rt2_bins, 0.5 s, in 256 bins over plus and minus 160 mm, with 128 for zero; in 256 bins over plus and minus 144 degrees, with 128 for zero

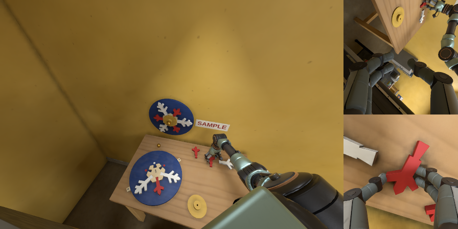R 425 -532 857, 0 0 -100, 19 98 0, 49, tips 0 -32 145, 12 33 146, -12 34 146. L 155 35 1089, -4 -85 -53, 34 -51 79, 25, tips 0 21 145, 12 -20 147, -12 -20 147. Base. Head -26 39. Camera 129 -39 1690, 70 -34 -63, -44 -90 0

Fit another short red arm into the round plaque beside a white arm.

0 139 161 161 128 128 125 187 128 128 128 128 128 128 128 128 128 128 128 128 128 128 128 205 128 128 128 128 128 128 128 128 128 128 128 128 128 128
